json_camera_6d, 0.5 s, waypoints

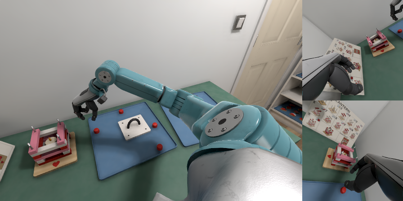R -252 68 581, -3 82 58, -100 -7 4, 15, tips 15 26 124, 15 68 126, 6 43 74. L -385 227 254, 0 80 60, 76 39 -52, 50, tips 15 -14 124, 21 -79 125, 4 -79 125. Base. Head -59 37. Camera 559, 0 -80 -60
{"right": {"position": [-0.252, 0.068, 0.581], "rotation": [-0.071, 0.575, -0.815, -0.997, -0.069, 0.038], "gripper": 0.015, "thumb": [0.015, 0.026, 0.124], "index": [0.015, 0.068, 0.126], "middle": [0.006, 0.043, 0.074]}, "left": {"position": [-0.385, 0.227, 0.254], "rotation": [0.644, -0.460, 0.611, 0.765, 0.387, -0.515], "gripper": 0.050, "thumb": [0.015, -0.014, 0.124], "index": [0.021, -0.079, 0.125], "middle": [0.004, -0.079, 0.125]}, "base": [0.000, 0.000, 0.000], "head": [-1.028, 0.649]}

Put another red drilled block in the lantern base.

{"right": {"position": [-0.121, 0.065, 0.616], "rotation": [-0.619, 0.410, -0.670, -0.782, -0.395, 0.481], "gripper": 0.015, "thumb": [0.016, 0.027, 0.124], "index": [0.015, 0.068, 0.126], "middle": [0.006, 0.044, 0.074]}, "left": {"position": [-0.384, 0.227, 0.254], "rotation": [0.644, -0.459, 0.612, 0.765, 0.387, -0.515], "gripper": 0.050, "thumb": [0.015, -0.014, 0.124], "index": [0.021, -0.080, 0.125], "middle": [0.004, -0.079, 0.125]}, "base": [0.000, 0.000, 0.000], "head": [-1.025, 0.649]}
